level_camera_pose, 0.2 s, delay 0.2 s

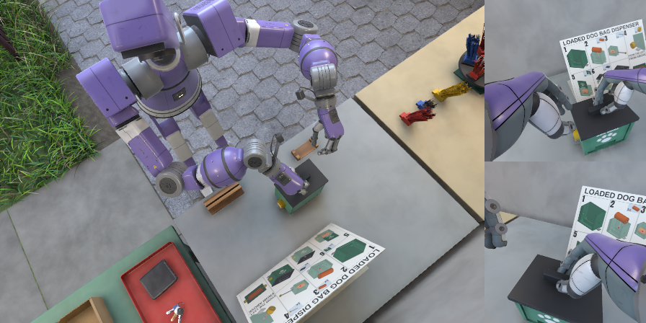R 118 1038 338, 39 89 23, 57 -4 -82, 9, tips 15 34 124, 23 58 125, 6 58 125, -10 43 56. L 172 966 429, -28 92 -28, -60 6 80, 20, tips 15 -29 124, 24 -64 125, 6 -64 125, -10 -40 66. Base. Camera 2037, -7 93 37, 100 7 0
R529760335539589523557496418009t500500500i500500500m500500500r500500500 L543741357472592472440506580020t500500500i500500500m500500500r500500500 B500500500

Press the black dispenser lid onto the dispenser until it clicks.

R529761335539589523556496418000t501516494i499491497m500492497
